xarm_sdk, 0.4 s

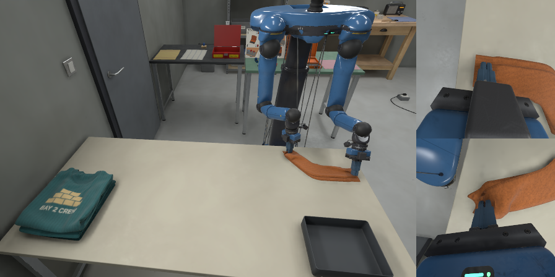R 411 -79 24, 12 8 -99, 82 55 14, 3. L 575 213 31, 50 -5 -87, -3 -100 4, 1. Base. Camera 1444 -433 907, -78 -9 -62, -9 100 -3
right.set_servo_cartesian([411.1, -78.6, 24.4, 171.9, 0.0, 124.0])
right.set_gripper_position(26)
left.set_servo_cartesian([575.3, 213.1, 31.0, 177.4, -29.9, -0.6])
left.set_gripper_position(6)
base.move(0.0, 0.0, 0.0)

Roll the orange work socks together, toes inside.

right.set_servo_cartesian([405.4, -81.4, 25.0, 172.6, 0.2, 124.5])
right.set_gripper_position(207)
left.set_servo_cartesian([575.5, 215.7, 31.9, 176.8, -29.9, 0.2])
left.set_gripper_position(169)
base.move(0.0, 0.1, 0.0)
